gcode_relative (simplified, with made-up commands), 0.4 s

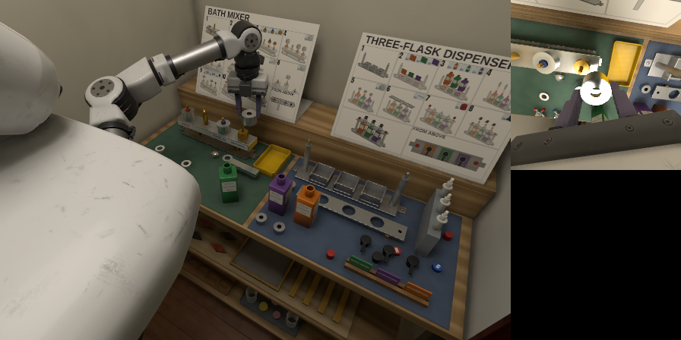R 784 16 188, 0 -1 -100, 24 -97 1, 47. Camera 97 -315 676, 66 30 -69, 40 -91 -1

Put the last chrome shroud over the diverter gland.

G91 G1 X11.2 Y24.5 Z-40.4 A0.0 B0.0 C0.0 S36.5
